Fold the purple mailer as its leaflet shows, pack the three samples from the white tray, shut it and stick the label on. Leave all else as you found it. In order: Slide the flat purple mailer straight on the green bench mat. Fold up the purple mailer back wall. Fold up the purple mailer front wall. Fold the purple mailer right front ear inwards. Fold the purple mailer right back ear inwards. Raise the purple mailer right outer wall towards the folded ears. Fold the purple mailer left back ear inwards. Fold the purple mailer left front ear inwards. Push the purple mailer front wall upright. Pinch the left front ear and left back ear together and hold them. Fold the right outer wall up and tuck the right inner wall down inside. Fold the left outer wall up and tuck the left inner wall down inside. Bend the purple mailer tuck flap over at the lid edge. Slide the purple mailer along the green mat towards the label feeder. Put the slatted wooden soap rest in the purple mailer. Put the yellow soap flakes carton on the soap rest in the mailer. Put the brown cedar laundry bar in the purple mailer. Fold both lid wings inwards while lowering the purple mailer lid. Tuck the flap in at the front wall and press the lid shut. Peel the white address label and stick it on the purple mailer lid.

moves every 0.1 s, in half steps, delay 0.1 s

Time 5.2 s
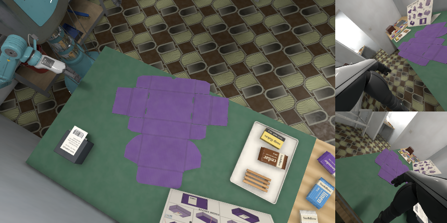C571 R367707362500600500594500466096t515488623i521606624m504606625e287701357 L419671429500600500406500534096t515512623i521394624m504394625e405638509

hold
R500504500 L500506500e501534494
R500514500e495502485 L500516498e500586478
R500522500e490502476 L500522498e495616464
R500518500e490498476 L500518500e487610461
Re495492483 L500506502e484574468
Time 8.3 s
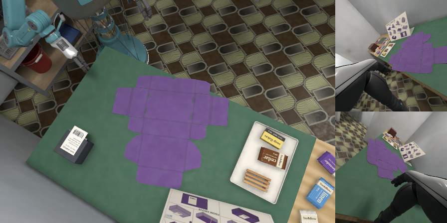C571 R378711383500600500567500425096t515488623i521606624m504606625e300701412 L455674417500600500433500575096t515512623i521394624m504394625e472662489

B533562438
B534563437
B535564436
B535564435
B536565435
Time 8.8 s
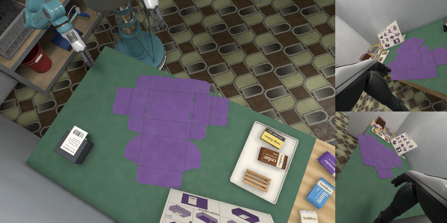C571 R387711391500600500547500412096t515488623i521606624m504606625e318701437 L470674405500600500453500588096t515512623i521394624m504394625e504662471

B536565435
B535565435
B535565435
B535564435
B535564436
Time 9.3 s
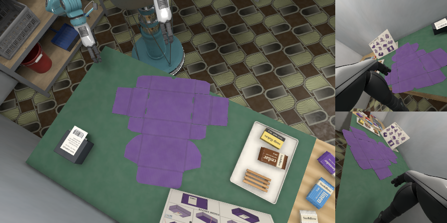C571 R398711396500600500523500403096t515488623i521606624m504606625e342701458 L482674389500600500477500597096t515512623i521394624m504394625e531662445

B534563437
B533561438
B532560440
B531559442
B531557443
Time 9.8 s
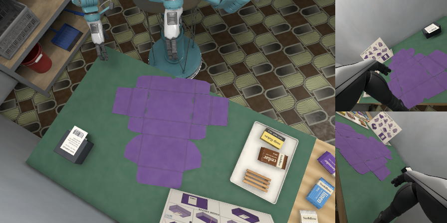C571 R409711399500600500499500400096t515488623i521606624m504606625e370701473 L489674372500600500501500600096t515512623i521394624m504394625e550662414

B530555445
B528553447
B526550450
B525547453
B523545455
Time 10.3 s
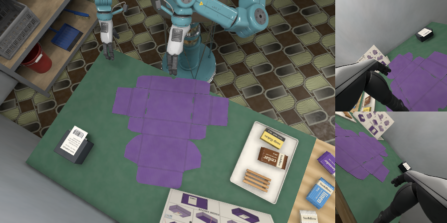C571 R419711399500600500479500402096t515488623i521606624m504606625e396701479 L492674356500600500521500598096t515512623i521394624m504394625e560662384

B522542458
B520539461
B518536465
B516533468
B515529471
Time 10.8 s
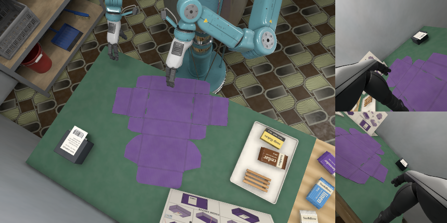C571 R426711397500600500464500407096t515488623i521606624m504606625e416701480 L492674344500600500535500594096t515512623i521394624m504394625e563662361

B513525475
B511522479
B509518482
B507514486
B504510490
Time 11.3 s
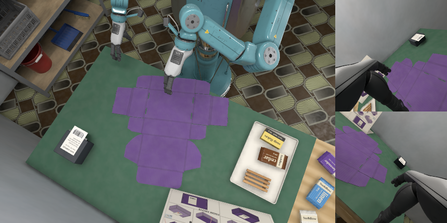C571 R430711396500600500457500410096t515488623i521606624m504606625e428701479 L491674337500600500543500590096t515512623i521394624m504394625e563662347

B503507494
hold
hold
hold
hold
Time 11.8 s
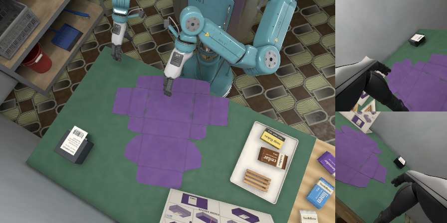C571 R430711396500600500455500411096t515488623i521606624m504606625e431701479 L490674336500600500545500589096t515512623i521394624m504394625e563662344

hold
hold
hold
L498506498
L499514494502502502500e501526506
L500524488503502507500e504548513
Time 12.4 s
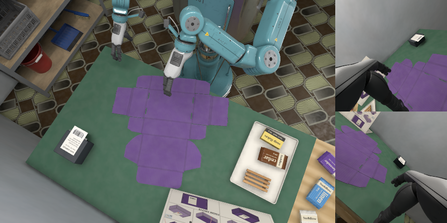C571 R430711396500600500455500411096t515488623i521606624m504606625e431700479 L490675336500600500545500589096t515512623i521394624m504394625e563662344

L503536484505502507500e506564520
L510548478505502507500e509576526
L518560471505498507500e512586535
L529570467503494505500e516590544
L544582464504492501500e520592553
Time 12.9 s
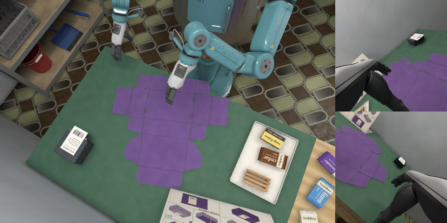C571 R431711396500600500455500411096t515488623i521606624m504606625e431701479 L492685331494600504546499589096t515512623i521394624m504394625e565680350

L558592462503488496500e525590560
L570598465503484493500e528584565
L579598470504484489500e530572567
L583594479503486486500e528562565
L580586487503486484500e527550560
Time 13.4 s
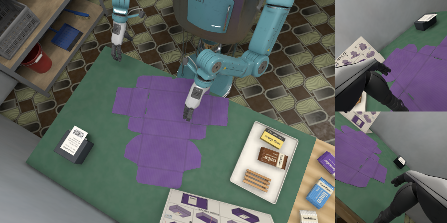C571 R430711396500600500455500411096t515488623i521606624m504606625e431700479 L508709322497600508535494593096t515512623i521394624m504394625e572702366

L570570495503488484500e521538549
L553550498502492488500e516524536
L531530500502496492500e508514520
L512510500
L502502500
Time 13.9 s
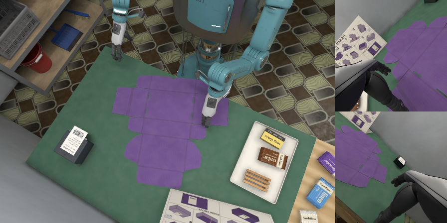C571 R431711396500600500455500411096t515488623i521606624m504606625e431700479 L525726320507599511526488596096t515512623i521394624m504394625e577711377

hold
hold
hold
R497502495
R492506486
R485510475500498498500e504508478
